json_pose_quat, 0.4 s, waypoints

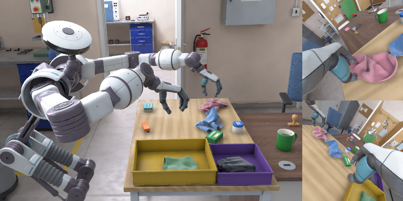R 696 -185 195, 20 5 -98, 95 24 21, 42, tips 21 27 153, 30 89 155, 6 89 154. L 958 320 76, 2 0 -100, -99 16 -2, 41, tips 21 -27 153, 30 -88 155, 6 -88 154. Base. Camera 621 -1490 757, -3 93 -37, 100 2 -3
{"right": {"position": [0.696, -0.185, 0.195], "rotation": [0.065, 0.610, 0.786, 0.083], "gripper": 0.042, "thumb": [0.021, 0.027, 0.153], "index": [0.030, 0.089, 0.155], "middle": [0.006, 0.089, 0.154]}, "left": {"position": [0.958, 0.320, 0.076], "rotation": [0.008, -0.650, 0.760, -0.007], "gripper": 0.041, "thumb": [0.021, -0.027, 0.153], "index": [0.030, -0.088, 0.155], "middle": [0.006, -0.088, 0.154]}, "base": [0.000, 0.000, 0.000]}

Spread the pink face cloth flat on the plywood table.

{"right": {"index": [0.030, 0.089, 0.154]}, "left": {"position": [0.961, 0.318, 0.046], "rotation": [0.004, -0.675, 0.737, -0.004], "middle": [0.006, -0.089, 0.155]}}
